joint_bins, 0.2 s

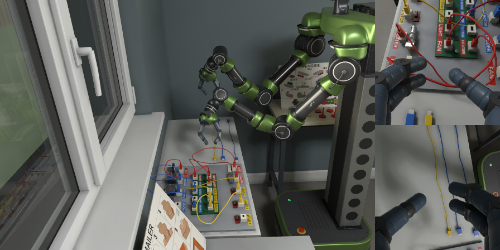R joints -22 47 98 147 111 1, 629 -99 293, -6 -31 -95, -99 12 3, 27, tips 0 -22 145, 12 22 147, -12 21 146. L joints -22 30 89 134 89 -9, 640 176 146, -6 70 -71, 100 0 -8, 26, tips 0 22 146, 12 -21 147, -12 -21 147. Torso joints 491. Base. Camera 651 1489 877, 6 -90 -44, -100 -3 -8

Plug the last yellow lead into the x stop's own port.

128 128 128 128 128 128 54 128 128 128 128 128 128 128 128 128 111 128 108 126 120 113 55 128 128 128 128 128 128 128 128 128 128 128 128 128
